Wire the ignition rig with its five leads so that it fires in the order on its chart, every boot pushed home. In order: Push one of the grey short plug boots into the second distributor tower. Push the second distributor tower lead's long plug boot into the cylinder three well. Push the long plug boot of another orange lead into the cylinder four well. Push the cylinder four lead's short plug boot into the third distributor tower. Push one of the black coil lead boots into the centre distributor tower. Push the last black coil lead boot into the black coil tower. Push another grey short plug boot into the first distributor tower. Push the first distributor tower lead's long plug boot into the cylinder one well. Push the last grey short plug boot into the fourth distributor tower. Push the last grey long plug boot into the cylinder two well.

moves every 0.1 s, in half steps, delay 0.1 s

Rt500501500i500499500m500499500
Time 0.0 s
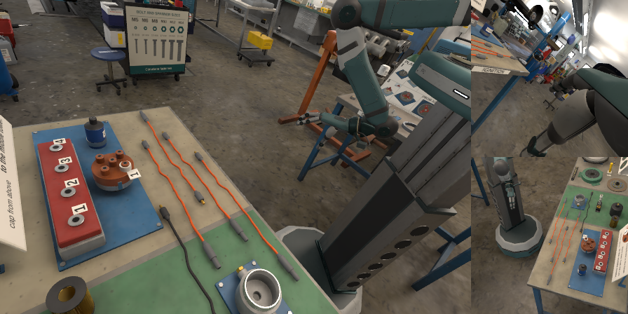C539 R593611432457588520425453546096t515488623i521606624m504606625e585515442

R491500489498496501500t500512501i500488501m500488500
R475498472493488503500t500512501i500486501
R452498451487480501500t500514501i500487500m500488500
R429500433482474499500t500512500i500490500m500488500
R415498421481472497500t500506500i500497500m500498500
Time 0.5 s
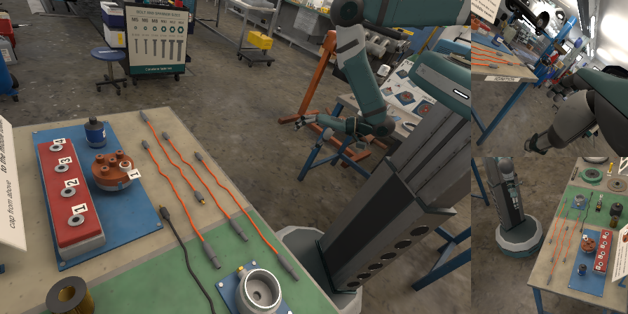C539 R586611425455589511421455542073t515503625i521589625m504592625e581512435

R413496416480472494500t501518499i500489500m500494499
R416494412481474491500t500505500i500496500m500498500
R421490408482476488500t501517498i500488499m500491499
R425484404485478485500t500493500i500503500m500498500
R430480400486478482500i500505500
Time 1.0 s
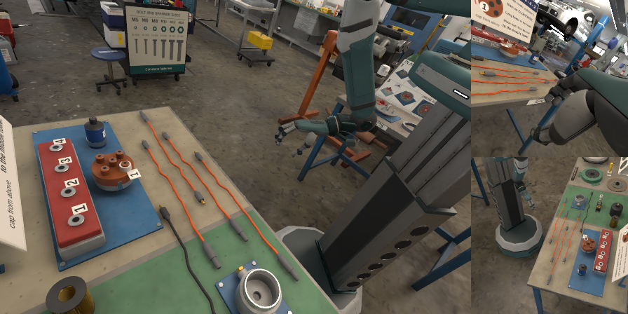C539 R565610402462591486410467529045t516520624i521577625m504583625e572495410

R439474396488480481500
R447468392489480481500
R455460391491482480500
R463456390493482479500
R474450389495484478500
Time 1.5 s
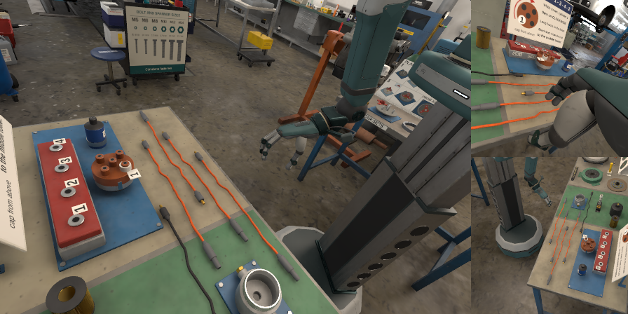C539 R552602375482594472402485515060t515509624i521584625m504584625e576473388

R483444390495484478500
R494438391497486477500
R502434394499486477500
R511428399501486478500
R521424403501488478500
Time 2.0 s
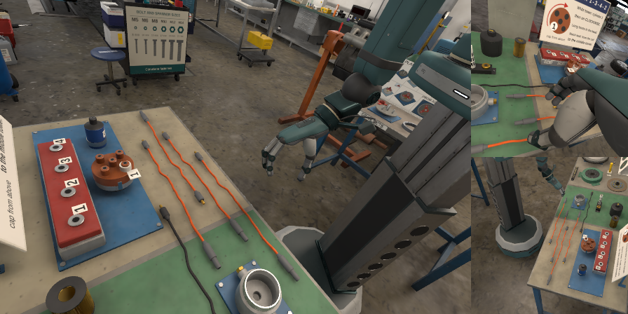C539 R550587348504595469400505502060t515509624i521584625m504584625e589452374

R527428416502490480500
R525438432504492483500
R518460457502494490500
R509482481
hold
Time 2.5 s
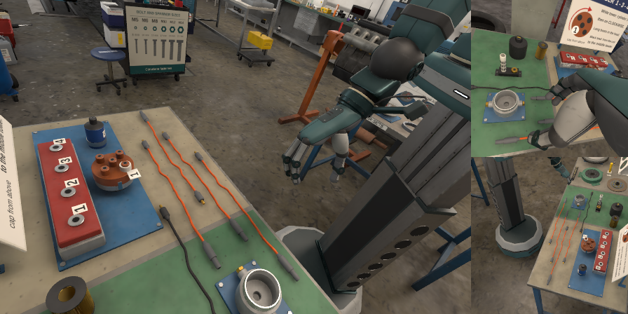C539 R555573331519594471402519495060t515509624i521584625m504584625e603438369

hold
hold
hold
B500500499
R500500500 B500500494
B499500486
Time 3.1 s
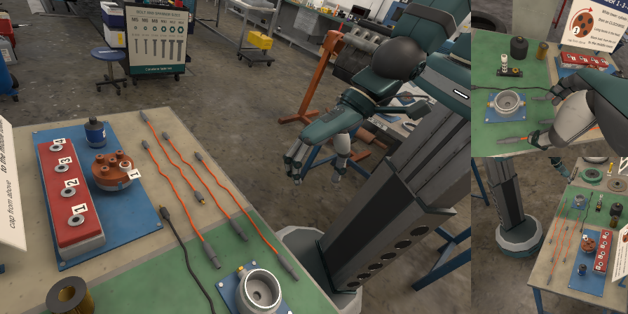C539 R556572331519594471402519495060t515509624i521584625m504584625e604438369

B499500475
B499500464
R499500503 B498500454
B498500446
B497500439
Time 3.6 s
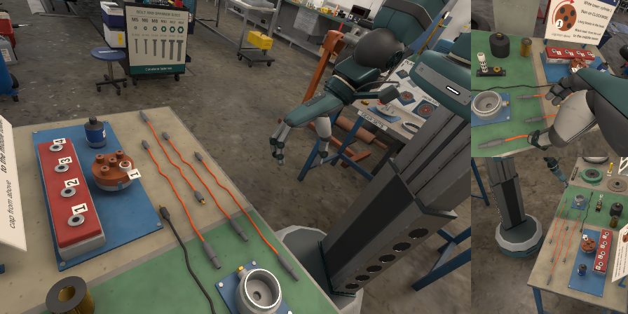C539 R549573346516594469402519507060t515509624i521584625m504584625e601438376

B497500432
R499500503 B497500426
B497500421
B497500418
B496500415
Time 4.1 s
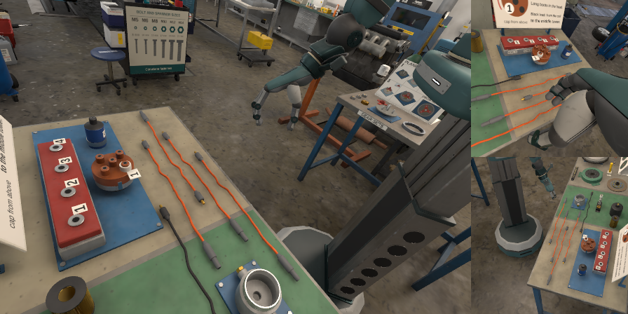C539 R540573379508594466407519531060t515509624i521584625m504584625e599438394

B496500414
B496500415
B497500416
R501500502499500498500 B497500420
B497500423
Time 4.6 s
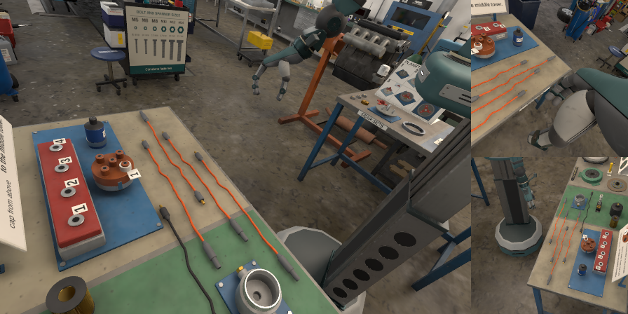C539 R541573420497594466421519558060t515509624i521584625m504584625e602438416

B497500429
B497500435
R499500498 B498500443
B498500452
B498500461
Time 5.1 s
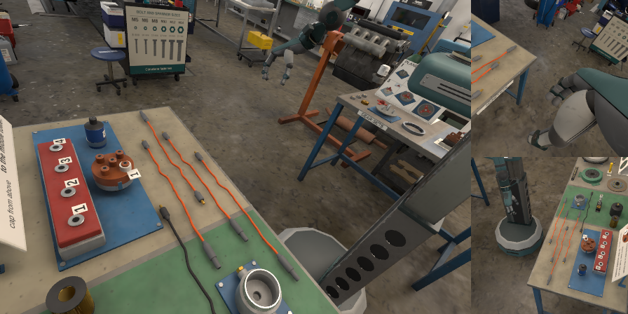C539 R550573449490594467436519575060t515509624i521584625m504584625e609438433

B498500470
B499500480
R500500500 B500500491
R499500498 B503500502
B509500514
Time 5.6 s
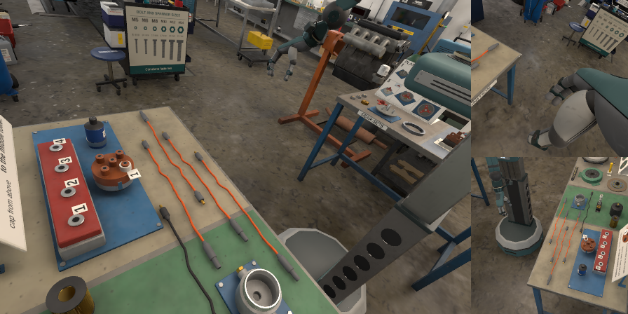C539 R555573459487594468443519579060t515509624i521584625m504584625e613438439

B517501526
R496500502 B525501538
B532502548
R497500499500498500500 B538502557
B543503565
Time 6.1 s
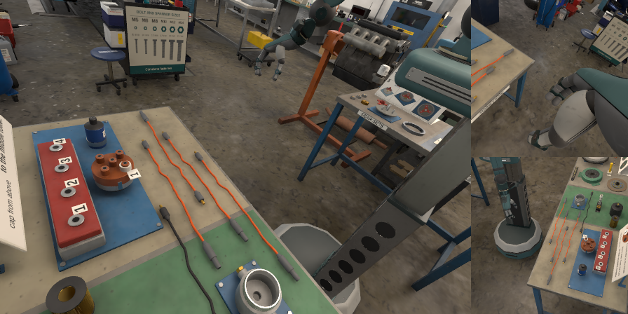C539 R541572452491594466433519572060t515509624i521584625m504584625e603438440

B548503571
B552504577
R498502501 B555504580
B556504582
B556504582
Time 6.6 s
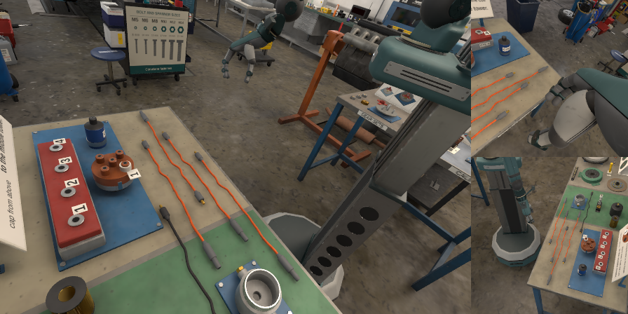C539 R514572433501594465416519551060t515509624i521584625m504584625e578438437

B556505583
B554504580
B551504573
B546503567
B541503560
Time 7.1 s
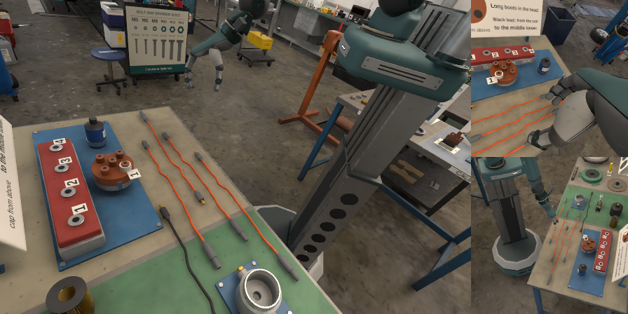C539 R492573405510594467405519525060t515509624i521584625m504584625e551438427

B535502551
B529502541
R501500502 B521501530
B513501519
B505501508
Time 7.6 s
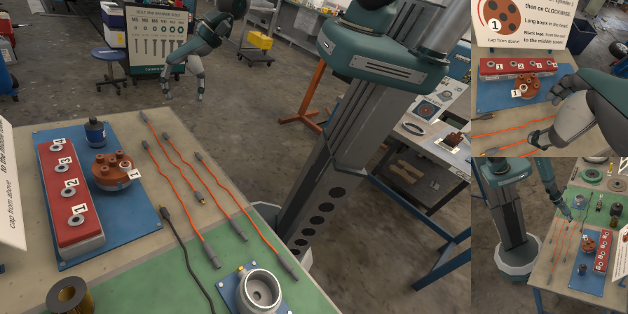C539 R483573387515594469402519510060t515509624i521584625m504584625e537438418

R503498501
R501498502
hold
hold
hold
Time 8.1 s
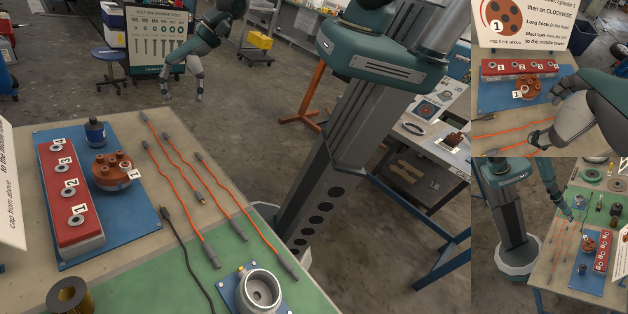C539 R483573387515594469402519510060t515509624i521584625m504584625e536438417

hold
hold
hold
R500500500500500500500
R500506500e500506500
R500518500e500518500
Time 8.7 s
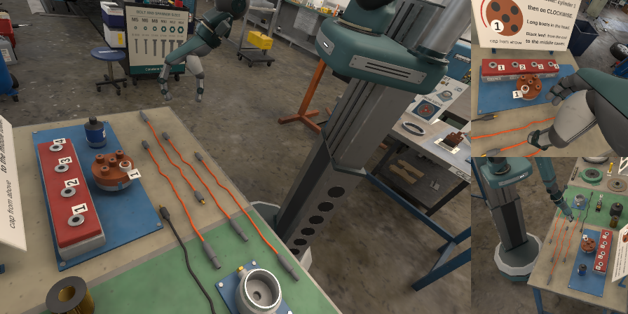C539 R483573387515594469402519510060t515509624i521584625m504584625e536438417

R500532500e500532500
R500544500e497542499
R500554500e493550499
R500550500e496548500
R500546500e498546501
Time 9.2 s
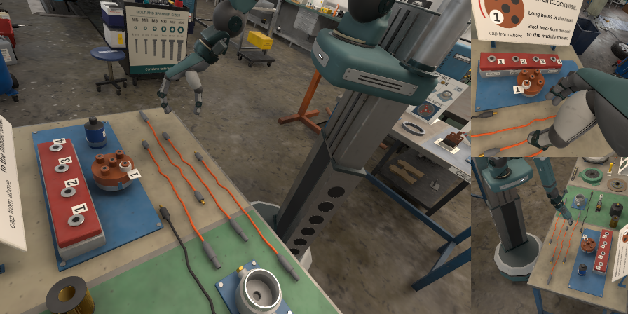C539 R483583387516594469402519510060t515509624i521584625m504584625e535447416

R501542502e500544500
R501540502e501542502
R500540500e501542502
R500542500e500542500
R500544500e500544500
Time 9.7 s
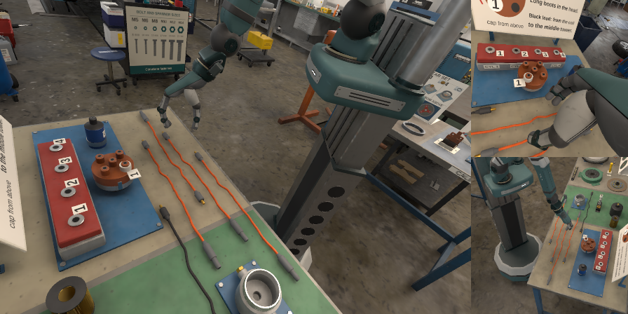C539 R483594387515594469402519510060t515509624i521584625m504584625e535458416

R500544500e500544500
R500542500e501542502
R500542500e500542500
R500542500e500542500
R500540500e501542502
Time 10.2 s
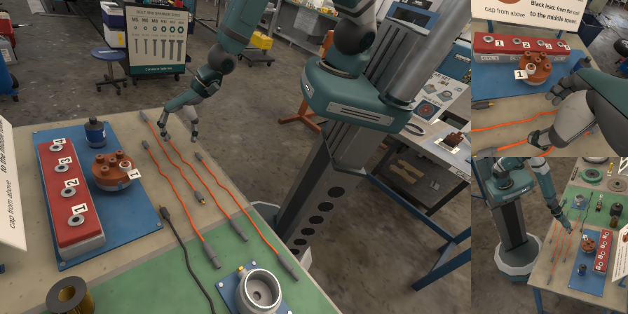C539 R483605387515594469402519510060t515509624i521584625m504584625e535469416

R501534502e505536502
R501522502e508526503
hold
R500502500
hold
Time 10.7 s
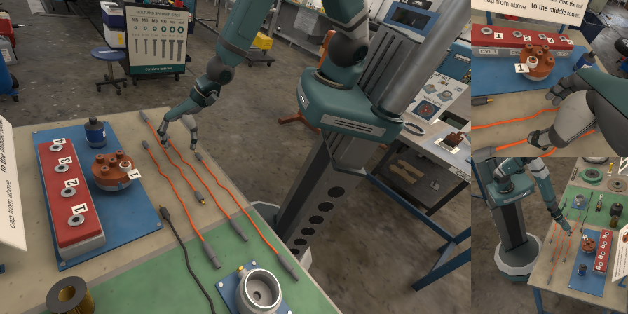C539 R483611387515594469402519510060t515509624i521584625m504584625e536477417

hold
hold
R506508493503490503500t500508500i500493500m500493500
R511516484506480508500t500513500i500488500m500488500
R517524473510466513500t500513500i500488500m500488500
